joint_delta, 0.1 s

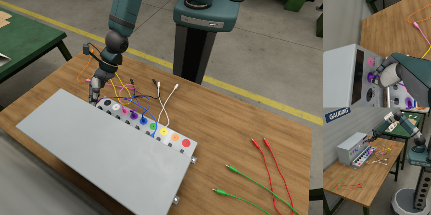R joints 20 47 97 -7 121, 721 -213 988, 91 22 -36, -12 -68 -72, 0, tips 14 38 123, 16 59 125, 6 45 63. Torso joints 709. Camera 929 135 1447, -51 -20 -83, -35 94 -1

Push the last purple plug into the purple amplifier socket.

R498505493496500500t503522491i504477490m500500500
